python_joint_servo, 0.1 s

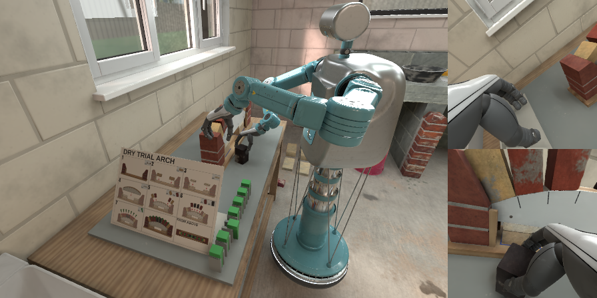R joints 69 25 -109 112 10 -83 148, 446 -47 92, 26 40 -88, 84 -54 0, 50, tips 15 13 125, 21 78 125, 4 78 125. L joints 107 69 -96 112 79 -59 38, 503 287 339, -1 -12 -99, -98 19 -1, 50, tips 15 -14 124, 21 -79 125, 4 -79 125. Torso joints 364. Base. Camera 371 1003 709, 14 -85 -50, -99 -15 -2
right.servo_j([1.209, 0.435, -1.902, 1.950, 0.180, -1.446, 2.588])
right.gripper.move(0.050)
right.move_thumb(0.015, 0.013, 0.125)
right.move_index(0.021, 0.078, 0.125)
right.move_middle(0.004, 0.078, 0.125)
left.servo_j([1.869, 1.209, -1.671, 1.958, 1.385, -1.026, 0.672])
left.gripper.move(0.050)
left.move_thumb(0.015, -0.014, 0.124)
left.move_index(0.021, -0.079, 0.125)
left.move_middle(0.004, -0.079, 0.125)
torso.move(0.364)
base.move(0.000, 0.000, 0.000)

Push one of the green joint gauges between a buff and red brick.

right.servo_j([1.274, 0.454, -1.864, 2.039, 0.251, -1.504, 2.562])
right.gripper.move(0.035)
right.move_thumb(0.017, 0.040, 0.119)
right.move_index(0.021, 0.061, 0.122)
right.move_middle(0.004, 0.068, 0.123)
left.servo_j([1.858, 1.329, -1.658, 1.922, 1.450, -1.013, 0.488])
